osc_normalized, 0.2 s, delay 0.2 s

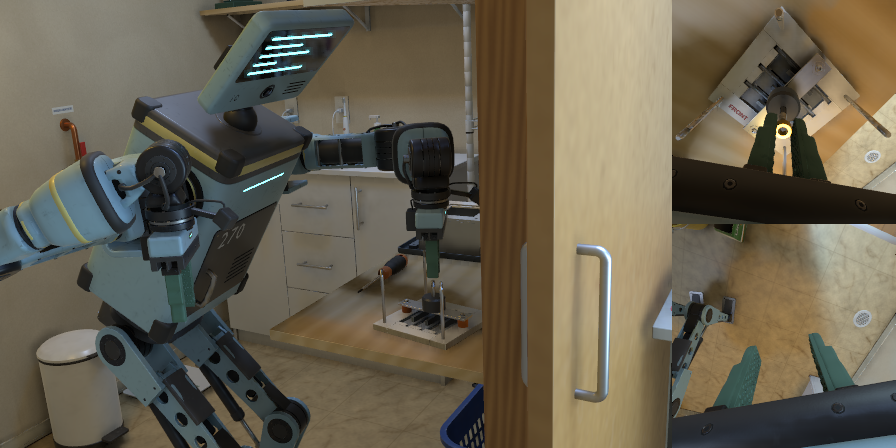R 290 -473 172, 0 0 -100, 39 -92 0, 50. L 552 -70 110, -1 1 -100, 19 -98 -1, 16. Base. Camera 913 -1280 542, -40 88 -26, 92 40 -7

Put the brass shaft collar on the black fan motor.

[0.000, 0.000, 0.000, 0.000, 0.000, 0.000, 0.08, 0.004, 0.003, -0.006, 0.000, 0.000, 0.000, 0.99, 0.000, 0.000, 0.000]
